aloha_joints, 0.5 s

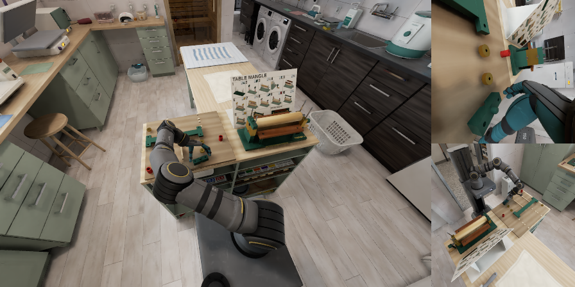R joints -64 69 -60 75 19 90 76, 431 126 51, -49 -10 -87, 21 -98 -1, 81, tips 13 -11 103, 18 89 104, 4 90 105. Torso joints 579. Base. Head -13 52. Camera 13 143 685, 60 -14 -79, -23 -97 0
[-1.125, 1.209, -1.047, 1.311, 0.324, 1.574, 1.329, 1.00, 0.013, -0.011, 0.103, 0.018, 0.089, 0.104, 0.004, 0.090, 0.105, 0.579, 0.000, 0.000, 0.000, -0.229, 0.906]

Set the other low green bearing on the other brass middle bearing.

[-1.113, 1.243, -1.021, 1.304, 0.341, 1.544, 1.347, 1.00, 0.013, -0.011, 0.103, 0.018, 0.090, 0.104, 0.004, 0.090, 0.105, 0.579, 0.000, 0.000, 0.000, -0.230, 0.906]
